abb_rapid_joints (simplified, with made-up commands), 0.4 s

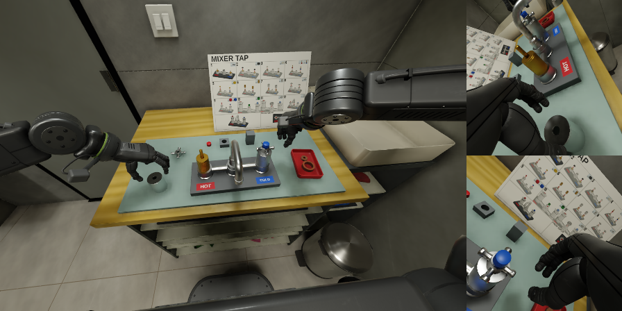R joints 138 56 -125 133 76 -67 78, 447 -187 143, 0 0 -100, 100 -1 0, 20, tips 13 23 105, 20 56 105, 5 56 105, -8 34 55, -18 33 50. L joints 117 73 -114 126 109 -52 -21, 408 192 85, -1 1 -100, -38 93 1, 55, tips 13 -6 104, 20 -73 106, 5 -73 105, -9 -34 55, -18 -33 50. Torso joints 626. Base. Head -6 48. Camera 131 -8 445, 67 -7 -74, -10 -99 0
T_ROB_R: MoveAbsJ [138.2,56.4,-125.4,133.5,75.8,-67.3,78.4], v10, fine, tool0;
T_ROB_R: g_MoveTo 20.3;
T_ROB_R: Set_thumb [12.8,22.7,104.5];
T_ROB_R: Set_index [20.0,55.5,105.3];
T_ROB_R: Set_middle [5.5,55.8,105.1];
T_ROB_R: Set_ring [-8.1,33.7,55.4];
T_ROB_R: Set_little [-17.9,32.6,50.2];
T_ROB_L: MoveAbsJ [116.7,72.9,-114.5,126.4,109.2,-51.6,-21.0], v10, fine, tool0;
T_ROB_L: g_MoveTo 54.7;
T_ROB_L: Set_thumb [12.6,-5.6,104.4];
T_ROB_L: Set_index [20.2,-72.8,105.6];
T_ROB_L: Set_middle [5.2,-73.1,105.3];
T_ROB_L: Set_ring [-8.6,-33.9,55.2];
T_ROB_L: Set_little [-18.3,-32.7,49.7];
Set_torso [626.4];
Set_base [0.0,0.0,0.0];
Set_head [-5.7,47.9];

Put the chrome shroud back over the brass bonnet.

T_ROB_R: Set_thumb [13.3,22.8,104.8];
T_ROB_R: Set_index [19.9,56.0,105.1];
T_ROB_R: Set_middle [5.5,55.6,105.1];
T_ROB_R: Set_ring [-8.1,33.8,55.5];
T_ROB_R: Set_little [-17.7,32.7,50.0];
T_ROB_L: MoveAbsJ [113.2,73.2,-116.0,126.4,106.2,-48.5,-22.1], v60, fine, tool0;
T_ROB_L: g_MoveTo 55.1;
T_ROB_L: Set_thumb [12.6,-5.3,104.4];
T_ROB_L: Set_index [20.2,-73.0,105.6];
T_ROB_L: Set_middle [5.2,-73.3,105.3];
T_ROB_L: Set_ring [-8.7,-33.5,55.3];
T_ROB_L: Set_little [-18.1,-32.8,49.0];
